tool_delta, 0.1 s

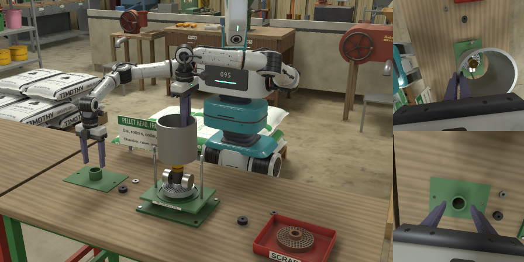R -440 799 1665, 0 100 0, 89 0 -45, 76. L -43 564 1500, 0 100 3, -45 3 -89, 7. Base. Camera 879, 0 37 93, 100 1 0

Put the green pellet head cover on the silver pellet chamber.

R501500499500500500500 L500500508498500500493 B500500500
